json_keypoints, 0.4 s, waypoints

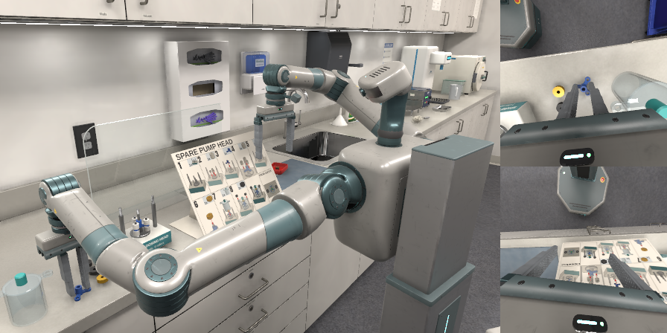R 435 80 235, 0 0 -100, 0 100 0, 128. L 385 764 24, 0 0 -100, -20 98 0, 27. Base. Camera -479 891 615, 75 -57 -34, -61 -79 0
{"right": {"points": [435.0, 79.9, 355.0, 434.6, 5.6, 235.1, 434.7, 153.6, 234.8]}, "left": {"points": [385.5, 764.4, 143.6, 380.4, 787.4, 23.6, 389.8, 741.6, 23.5]}, "base": [0.0, 0.0, 0.000]}

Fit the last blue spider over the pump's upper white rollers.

{"right": {"points": [434.8, 79.8, 354.9, 434.6, 5.5, 235.2, 434.6, 153.5, 234.7]}, "left": {"points": [386.0, 763.7, 142.8, 383.0, 778.0, 22.9, 388.7, 750.5, 22.7]}, "base": [-0.1, -0.1, 0.000]}
